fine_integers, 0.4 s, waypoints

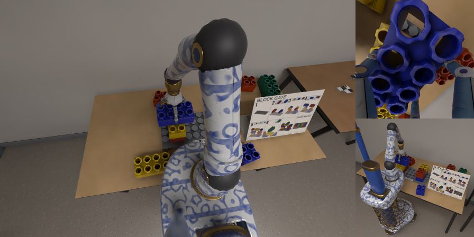R 443 101 210, 1 1 -100, 100 2 1, 119, tips 0 -81 145, 49 33 147, -54 32 148. Base. Head -8 60. Camera 6 142 859, 50 -7 -87, -14 -99 0
44302,10103,20997,21966,22418,195,11920,0,-8108,14517,4854,3308,14711,-5399,3240,14811,0,0,0,-1410,10458

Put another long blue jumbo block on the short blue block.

44308,10083,19964,21971,22419,190,10417,200,-6030,15011,4018,1303,14621,-5357,2050,14819,-1,-1,0,-1415,10457
